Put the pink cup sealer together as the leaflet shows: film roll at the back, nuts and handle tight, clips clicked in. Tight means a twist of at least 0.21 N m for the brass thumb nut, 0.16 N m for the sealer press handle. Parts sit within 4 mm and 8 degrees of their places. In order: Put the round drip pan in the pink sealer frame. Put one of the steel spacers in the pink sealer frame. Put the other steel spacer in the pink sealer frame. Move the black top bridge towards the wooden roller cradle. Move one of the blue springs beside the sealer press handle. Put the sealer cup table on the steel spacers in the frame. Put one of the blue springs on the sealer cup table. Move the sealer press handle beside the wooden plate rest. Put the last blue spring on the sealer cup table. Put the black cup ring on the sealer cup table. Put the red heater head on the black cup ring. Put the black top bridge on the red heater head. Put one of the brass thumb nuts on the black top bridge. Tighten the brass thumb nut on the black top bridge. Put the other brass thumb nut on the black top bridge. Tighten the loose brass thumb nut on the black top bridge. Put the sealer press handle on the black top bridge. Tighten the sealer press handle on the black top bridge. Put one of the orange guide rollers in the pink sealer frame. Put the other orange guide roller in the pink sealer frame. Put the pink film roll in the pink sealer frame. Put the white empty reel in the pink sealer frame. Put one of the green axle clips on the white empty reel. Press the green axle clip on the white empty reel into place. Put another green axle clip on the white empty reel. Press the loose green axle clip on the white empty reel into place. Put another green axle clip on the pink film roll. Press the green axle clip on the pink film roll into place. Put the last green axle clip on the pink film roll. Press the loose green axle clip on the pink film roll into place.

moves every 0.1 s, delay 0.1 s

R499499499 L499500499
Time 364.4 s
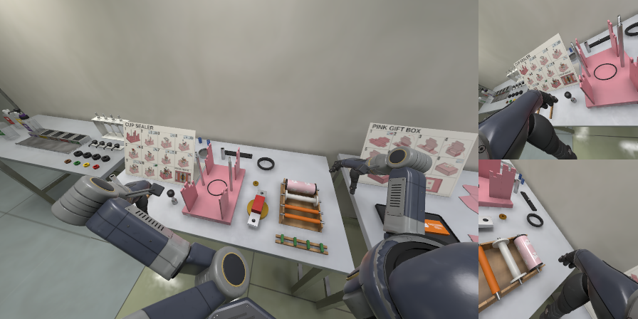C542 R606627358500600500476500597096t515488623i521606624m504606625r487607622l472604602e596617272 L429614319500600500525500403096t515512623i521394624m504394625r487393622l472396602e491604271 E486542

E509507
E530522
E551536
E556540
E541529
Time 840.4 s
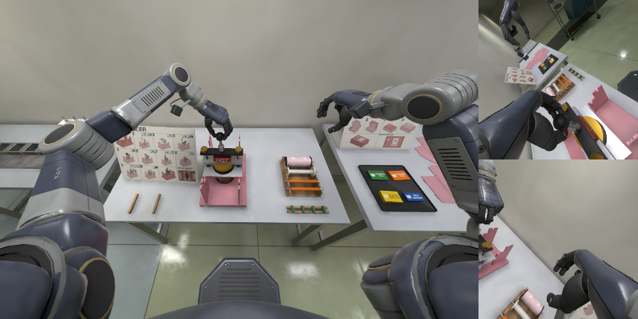C552 R567579348493597525475474593043t514518625i524575625m506576625r490540566l479539560e623579262 L480610365501600503406500535022t516471624i525434625m506434625r490458556l478459551e418566311 E500552

L499500499500538501500
L499499498501526501500
L499499498501513501500
hold
hold
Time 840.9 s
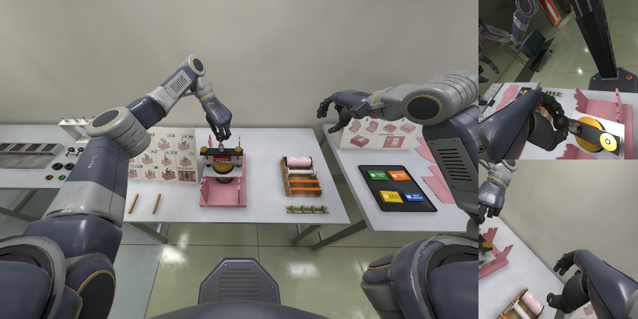C552 R567580348493597525475474593043t514518625i524575625m506576625r490540566l479539560e622579262 L480610365502600502429500570022t516472624i525434625m506434625r490458556l478459551e433563316 E500552

hold
Lt500483495i498509498m500508497r500499500
L499499498500499500500t500497500i500502500m500502500r500499500
L499499498500497500500t500501500i500499500m500499500r500501500
L498500498500493500500t500502500i500498500m500498500r500501500e491498498
L498500499500483500500t500502499i500496499m500496499
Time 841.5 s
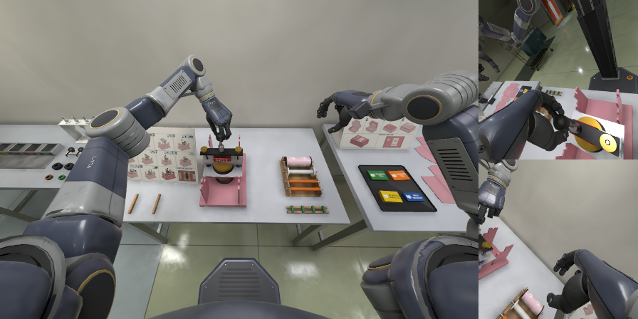C552 R567580348493597525475474593043t514518625i524575625m506576625r490540566l479539560e622579262 L480610365502600502425500566027t516475624i525432625m506433625r490458556l478459551e431563316 E500552

L498500499500472500500t500504500i500495500m500495500r500500501l500501501
L498500498501461500500r500502503l501502503
L498499498501452500500i499499500r500501506l501502505e449509476
L499498498501449499500t499501500i499500500r500501504e454501475
L500499498500450499500r500500503e463492477
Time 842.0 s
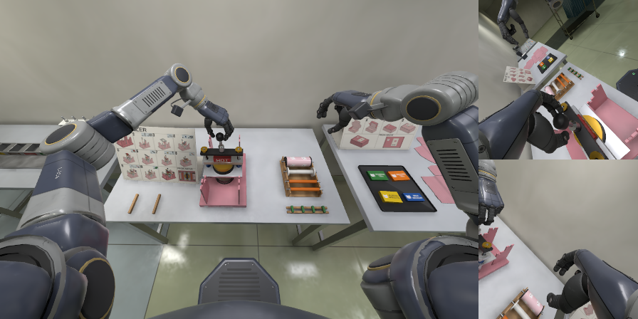C552 R568580348493597525475474593043t514518625i524575625m506576625r490540566l479539560e623579262 L480611365499600503400499497035t516478624i524428625m506428625r490460561l479461555e408566305 E500552

Re500500501 L501499498500454499500r500500502l500500502e473479483
L501499498501458499500r500500502
L500500499501461499500r500500502l500500502e491468492
L500499499500463499500r500500502
L500499499500464500500r500500502l500500502e510461502
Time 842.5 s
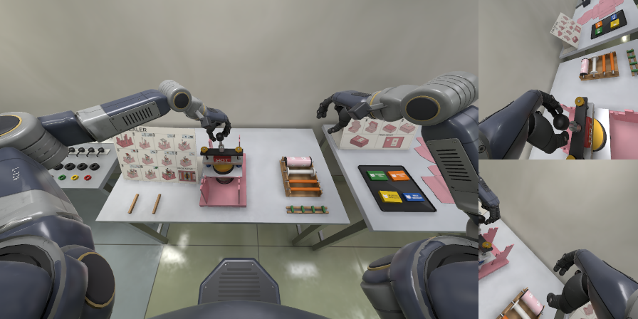C552 R568580349493597525475474593043t514518625i524575625m506576625r490540566l479539560e623579262 L480610365497600502432500427035t515478624i524428625m506428625r490460564l478461558e400551300 E500552

L501499498500464500500r500500502
L501499498500461499500e522474509
L500500499500459499500
L500499500500455500500e535489518
L500499500500450500500
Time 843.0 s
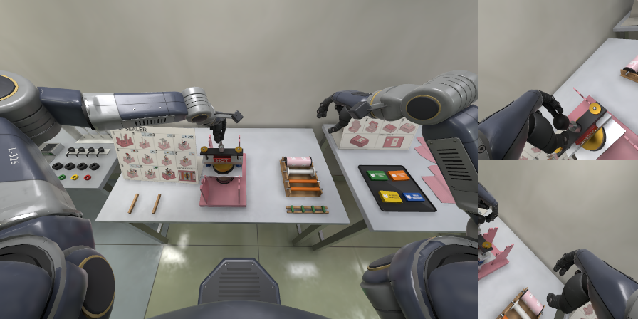C552 R568580349493597525475474593043t514518625i524575625m506576625r490540566l479539560e623579263 L480610365497600500500500400035t515478624i524428625m506428625r490460566l478461560e412538305 E500552

L500499500500447500500e548499521
L500500499500447500500
L500499498499455501500e543509515
L500500497499466500500
L499501497499479500500
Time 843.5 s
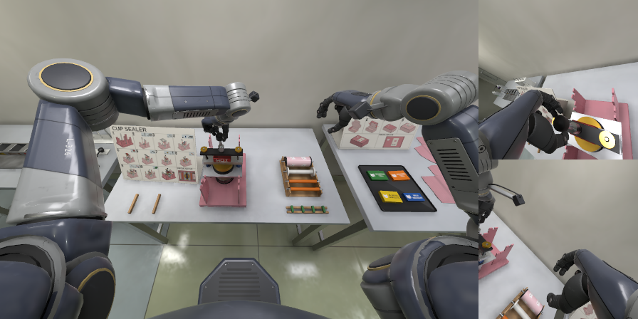C552 R567580348493597525475474593043t514518625i524575625m506576625r490540566l479539560e622579262 L480610365498600498575500434035t515478624i524428625m506428625r490460566l478461560e433540314 E500552

hold
hold
L499500499500500500500
hold
Le499505501
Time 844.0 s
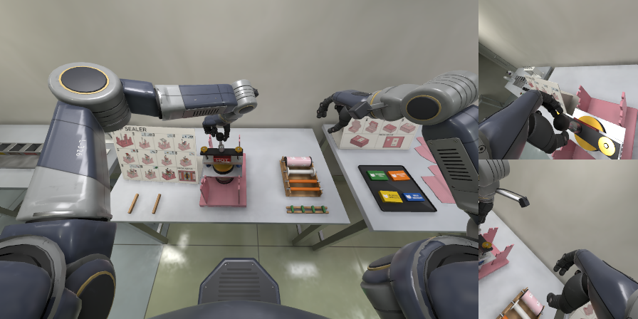C552 R567580348493597525475474593043t514518625i524575625m506576625r490540566l479539560e622579262 L481610365498600498580500440035t515478624i524428625m506428625r490460566l478461560e436541314 E500552

Le496516503
Le495524504
Le495524503
Le496521502
hold
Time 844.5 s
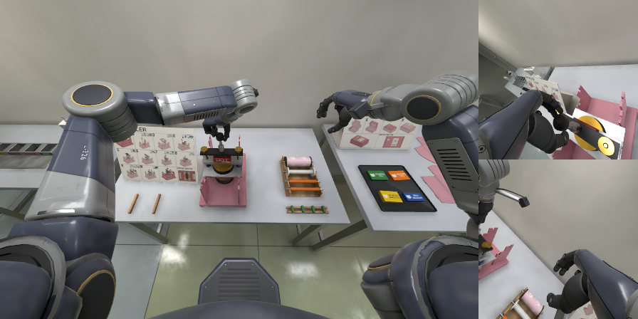C552 R567580348493597525475474593043t514518625i524575625m506576625r490540566l479539560e622579262 L481610365498600497580500440035t515478624i524428625m506428625r490460566l478461560e433551316 E500552

hold
hold
L499499499500501500500t500494500i500506500m500507500
L499499499500502500500t500497500i500503500m500503500
L499499499500503500500t501492499i500503500m500504499r500500499l501500499
L499500499500506500500t502482495i499508498m500508497r500500497l501500497
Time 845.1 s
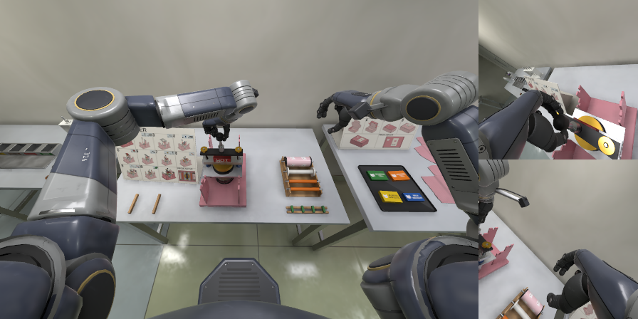C552 R567580348493597525475474593043t514518625i524575625m506576625r490540566l479539560e622579262 L481610365498600497579500438028t515475624i524432625m506432625r490460566l478461560e432551316 E500552

L499500499500516500500t503471490i498514496m500513495
L498499499500527500500t503472490m500513495r500500497l501500497
L498499499500539499500t502472490i498514496m500513495r500500497l501499497e464494488
L498499499500548499500
L498499499500552499500r500500497l500500498e454500479
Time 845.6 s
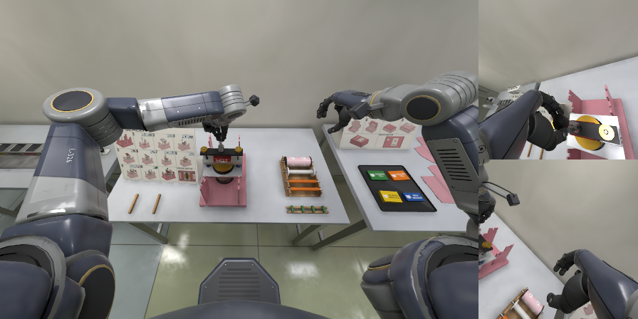C552 R567580349493597525475474593043t514518625i524575625m506576625r490540566l479539560e622579263 L480610365497600498540499409023t516472624i523433625m506434624r490460561l479460555e417550311 E500552

L499500499501552499500m499513495r500499497l500500498
L499500499501548500500e465504479
L499499499500543500500e475502483
L499499500500540499500r500499498l500499499
L499500500500539499500
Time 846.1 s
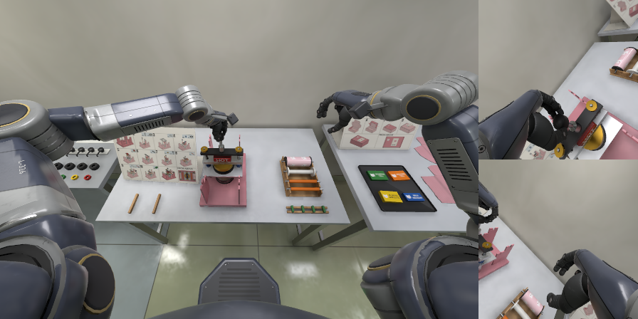C552 R568579349493597525475474593043t514518625i524575625m506576625r490540566l479539560e623579263 L481610365496600501454499411023t516471624i523433625m505434625r490459558l479460553e401552301 E500552

L499499500500538499500
L499500500500539499500r499499499l500499499e502524502
L499500500500541499500e509517507
L499500499500543500500
L499500500500547500500
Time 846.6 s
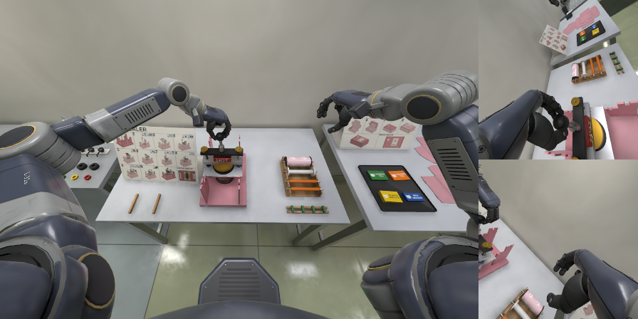C552 R568579349493597525475474593043t514518625i524575625m506576625r490540566l479539560e623579263 L480610365498600503406499466023t516471624i523433625m505434625r490458556l478458551e403563303 E500552

L499500500499551500500e541508524
L499500499499552500500t500473489r500499499
L500500499500550500500e556490525
L500500499500541500500
L500500499499529500500
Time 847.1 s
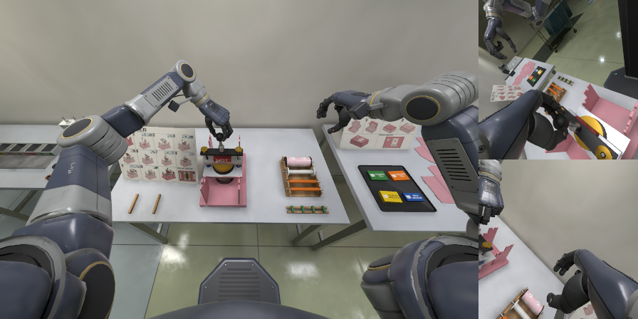C552 R567580349493597525475474593043t514518625i524575625m506576625r490540566l479539560e622579262 L480610365502600503416500555022t517471624i523433625m505434625r490457556l478458551e427563315 E500552

L500499498499515501500t499473490
L499499498500505501500
hold
hold
Lt499481494i499510497m501510497
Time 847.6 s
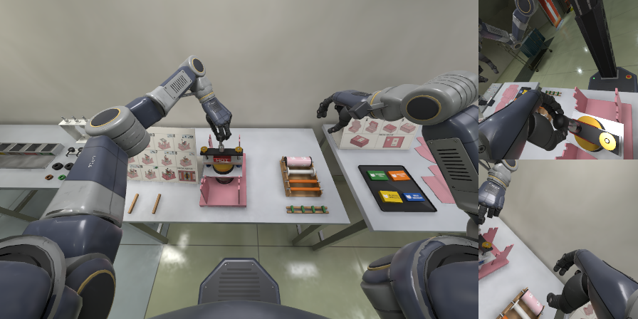C552 R567580348493597525475474593043t514518625i524575625m506576625r490540566l479539560e622579262 L480610365502600502428500570023t515471624i523433625m505434625r490457556l478458551e433562316 E500552

L500500498500499500500t500494498i500503499m500503499
L500500498500497500500t500501500i500499500m500499500
L499499498500493500500t500502500i500497500m499498500
L499499498500484500500t500502500i500496500m500497500
L499500499500472500500t500503500i500496500m500496500e466506490
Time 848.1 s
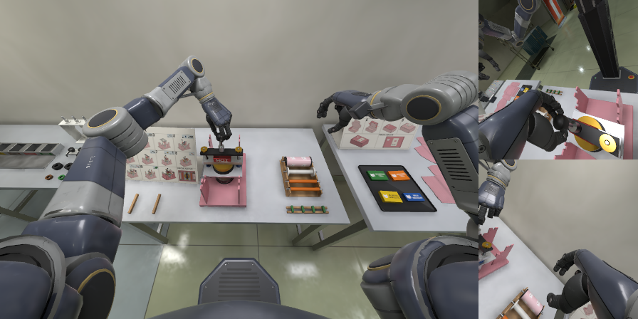C552 R567580348493597525475474593043t514518625i524575625m506576625r490540566l479539560e622579262 L480610365502600502423500563028t515474624i524431625m505432625r490457556l478458551e428563315 E500552

L499500498500460500500i500498500m500498500
L498500497500452500500t500504500i499500500m500499500r500501501l500501501e450507477
L498499498501449499500i500501500r500501502l500500503
L499498498501450499500t500502500m501499500r500502506l500501503e463489478
L500499498500454499500i501500500r500501504l501502506e473474483
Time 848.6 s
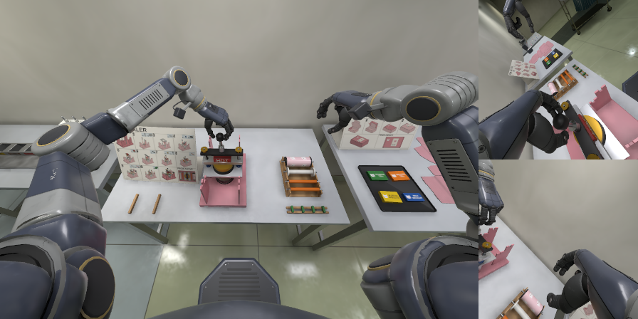C552 R568580348493597525475474593043t514518625i524575625m506576625r490540566l479539560e623579262 L480611365499600503401499487034t515478624i523429625m505429625r490458557l478459553e404564303 E500552

L500499499500458499500
L501500499500461499500r500502503l500500503
L501500498500463500500r500502503l500500502e502466498
L500499498500463500500r500501503
L500499499500463500500e511484506
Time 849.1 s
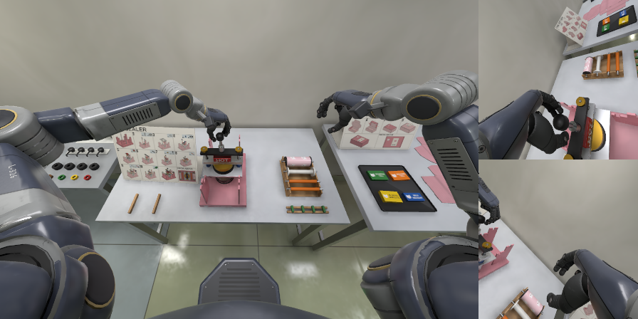C552 R568580349493597525475474593043t514518625i524575625m506576625r490540566l479539560e623579262 L480611365497600501437499422035t515479624i524428625m506428625r490461564l478461558e401546300 E500552

L500499499500460500500r500499501l501500501
L500499500501458500500r500499501
L500499500501454500500r500499501
L500500499500449500500e541495521
L500500499500447500500
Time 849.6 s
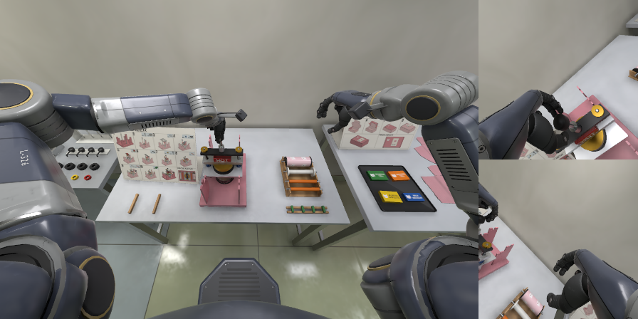C552 R568580349493597525475474593043t514518625i524575625m506576625r490540566l479539560e623579262 L480611365497600500511500401035t515479624i524428625m506428625r490460565l479461560e416542309 E500552

L500499499500448500500e549504519
L500500498499456500500
L499499498499467501500
L499500497499481501500
L499500498499493500500
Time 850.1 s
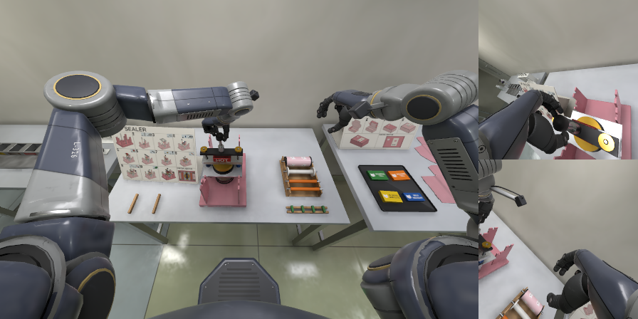C552 R567580348493597525475474593043t514518625i524575625m506576625r490540566l479539560e622579262 L480610365498600498578500438035t515479624i524428625m506428625r490460566l479461560e433545315 E500552

hold
hold
L499500498500500500500
Le500505501
L499500499e498514502
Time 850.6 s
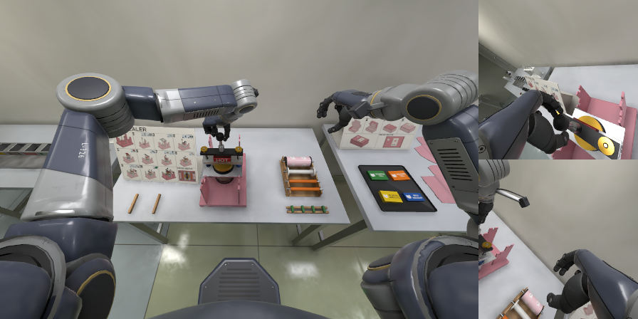C552 R567579348493597525475474593043t514518625i524575625m506576625r490540566l479539560e622579262 L481610365498600498580500440035t515479624i524428625m506428625r490460566l479461560e434546315 E500552

Le498522503
Le498519502
hold
hold
hold
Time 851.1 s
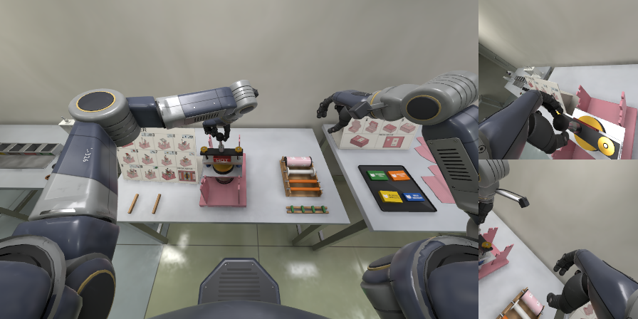C552 R567580348493597525475474593043t514518625i524575625m506576625r490540566l479539560e622579262 L481611365498600497580500440035t515479624i524428625m506428625r490460566l479461560e433552316 E500552

L499499498500501500500t500493500i500508500m500508500
L499499499500502500500t500489500i500511500m500511500
L498499499500503500500t500498500i500502500m500501500
L499500498500506500500t501494498i499501498m500501498r500500499l500500499
L499500498500516500500t502481494i498506497m500506496r500500497l500500497
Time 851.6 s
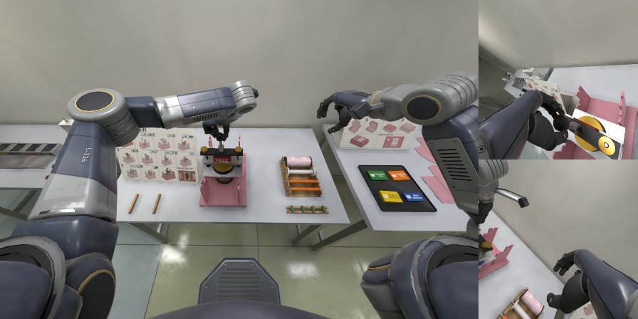C552 R567580348493597525475474593043t514518625i524575625m506576625r490540566l479539560e622579262 L480610365498600497578500437027t515475624i524433626m506433626r490460566l479461560e431552316 E500552

L499500499500527500500t502472490i498513496m500513495
L498499499500539499500i498514496r500500497
L498499499500548499500t501477492i498513497r500500497l501499498e456497483
L498499499500552499500t501479493i498511497m500510496l501499498
L499499499500552499500t501476492i498513497m499511496r500500497l501499498e457505477
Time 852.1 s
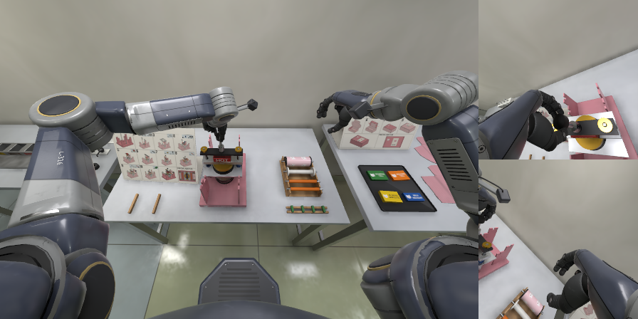C552 R567580349493597525475474593043t514518625i524575625m506576625r490540566l479539560e622579263 L481611365497600498521499402023t516472623i524433625m506434625r490460561l479460556e412552308 E500552

L499499499501547499500t501473490i498514496m499513495r500499497l500500498e466503479
L499499498501543499500l500500498
L499499499500541500500r500499498l500500498e483510488
L499500499500539500500r500499498l500499498
L499499499500539499500
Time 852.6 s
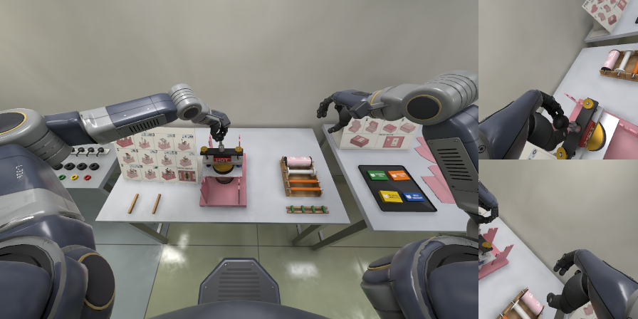C552 R568579349493597525475474593043t514518625i524575625m506576625r490540566l479539560e623579263 L480610365496600502441499420023t516472624i523433625m505434625r490459558l479459553e400556300 E500552

L498499499499540499500
L499500499500541500500r499499499l500499499e511519508
L499500499500543500500
L499500499500548500500e530509520
L499500499500552500500
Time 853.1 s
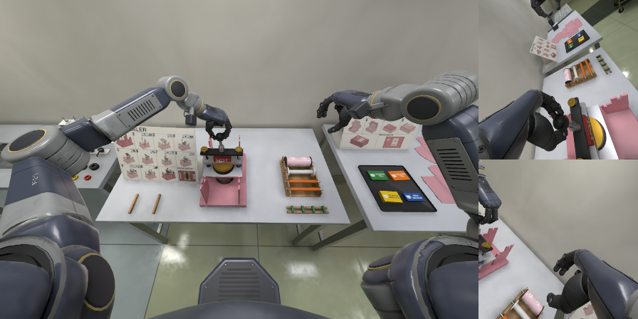C552 R568580349493597525475474593043t514518625i524575625m506576625r490540566l479539560e623579262 L480611365499600503401500484023t516471623i523433625m505434625r490458556l478458551e407566305 E500552

L499500499500553500500
L499500499500549500500e556491524
L499500499501539500500
L499499498501528501500t500474490r500499500
L499499498500514501500
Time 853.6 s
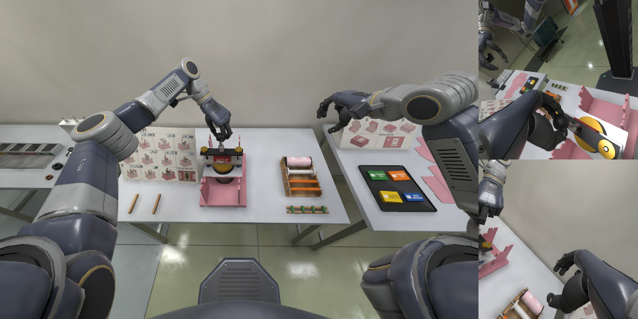C552 R567580348493597525475474593043t514518625i524575625m506576625r490540566l479539560e622579262 L480611365503600502423501564023t516471623i523433625m505434625r490458556l478458551e431563315 E500552

L499499498500504501500
Lt500475491i499514496m501512495
Lt499483495i499510497m501508497
hold
Li499509498
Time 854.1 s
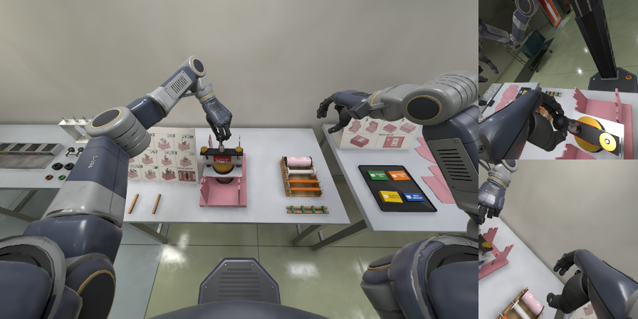C552 R567580348493597525475474593043t514518625i524575625m506576625r490540566l479539560e622579262 L480611365502600502429500570023t514472624i524434625m506434625r490457556l478458551e433563316 E500552

Lt501482494
hold
hold
Lt500488497i499506498m500506498
L499499498500499500500t500497500i500501500m500501500
L499499498500497500500t500501500i500499500m500499500
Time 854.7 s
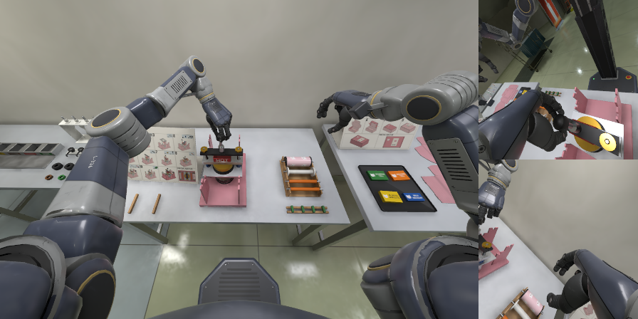C552 R567580348493597525475474593043t514518625i524575625m506576625r490540566l479539560e622579262 L480611365502600502428500569024t514473624i525434625m506433625r490457556l478458551e433563316 E500552

L499499498500493500500t500502500i500498500m500498500
L499500498500483500500t500503500i500496500m500497500e477504493
L498500498501472500500t500503500m500497500
L498500498501461500500i500497500e453508482
L498499498500452499500t501502500m500498500r500501502l500500503
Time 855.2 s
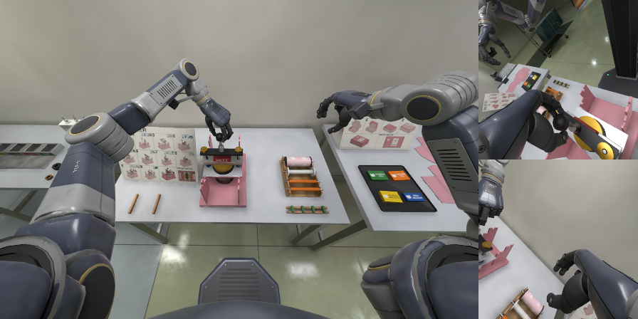C552 R567580348493597525475474593043t514518625i524575625m506576625r490540566l479539560e622579262 L480611365500600503406499535033t513477624i525429625m506429625r490457556l478458551e417565311 E500552

L499499498500449499500i499499500r500502506l501502505e455502475
L500498498501450499500r500501505l501503506e463491477
Re500499501 L501499498501454499500r500503504l500501503e473478482
L501499498500458499500r500502503l500500502
L500499499500461499500r500501503l500500502e494467494
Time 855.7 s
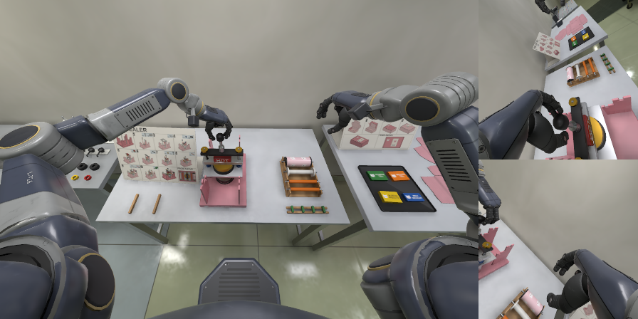C552 R568580349493597525475474593043t514518625i524575625m506576625r490540566l479539560e623579262 L480611365498600502414499449035t514478624i524428625m506428625r490461562l478460557e400558300 E500552

L500499499500463499500r500500502
L500500498500465500500r500500502e510462502
L501500498500464500500r500499502l501500501
L500499499500461500500e523474510
L500499499500458500500l501501501
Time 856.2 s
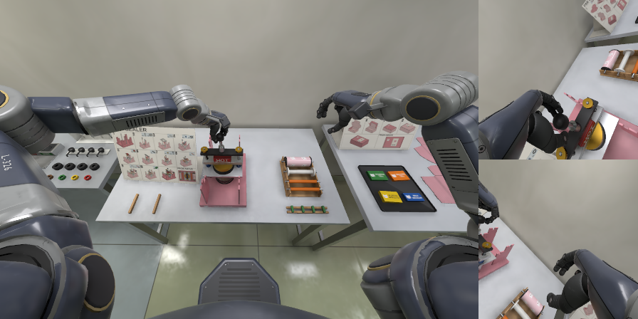C552 R568580349493597525475474593043t514518625i524575625m506576625r490540566l479539560e623579262 L480611364497600500467499406035t514478624i524428625m506428625r490460566l479460559e406540302 E500552

L500499500500454500500e534489517
L500500500500450500500
L500499500500448500500e548500521
L500499499500447500500
L500499498500455500500e542508515
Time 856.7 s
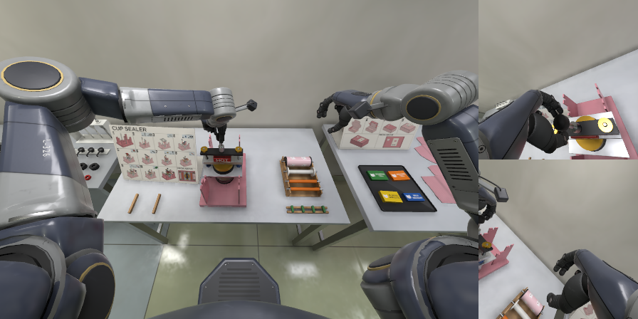C552 R567580349493597525475474593043t514518625i524575625m506576625r490540566l479539560e622579262 L480610365498600499556500417035t514478624i524428625m506428625r490460566l479461560e427538312 E500552

L500501497499466501500
L499501497499479501500
hold
L498499498
hold
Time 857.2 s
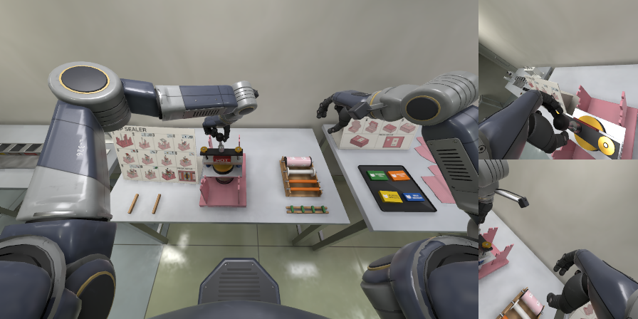C552 R567580348493597525475474593043t514518625i524575625m506576625r490540566l479539560e622579262 L480611365498600498580500440035t514478624i524428625m506428625r490460566l479461560e435540314 E500552

hold
L500500499e498507501
Le496517503
Le495524504
Le494525503
